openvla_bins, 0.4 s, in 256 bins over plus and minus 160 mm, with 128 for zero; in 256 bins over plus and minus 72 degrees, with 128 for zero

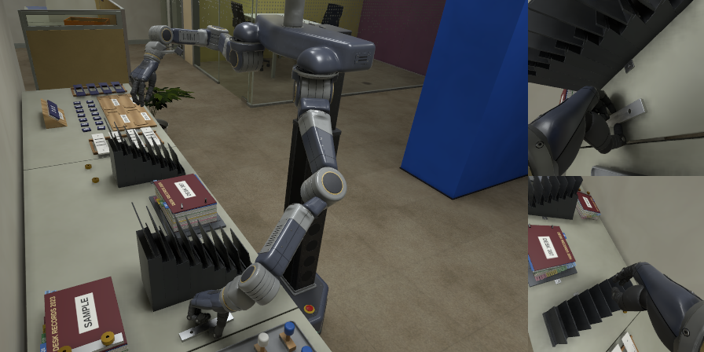R -424 -280 1403, -6 87 50, -44 42 -79, 15, tips 19 56 117, 22 86 128, 4 86 125, -10 38 58, -21 38 54. L -145 374 937, -31 92 24, 71 39 -58, 11, tips 17 -27 106, 18 -64 107, 6 -44 74, -10 -40 66, -22 -39 60. Base. Camera 795, 6 -87 -49

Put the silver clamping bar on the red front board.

128 128 128 128 128 128 40 128 128 128 128 128 128 128 128 128 128 128 128 128 128 128 128 129 129 128 128 128 17 128 127 127 129 129 127 128 128 125 128 128 126 129 128 127 128 128 128
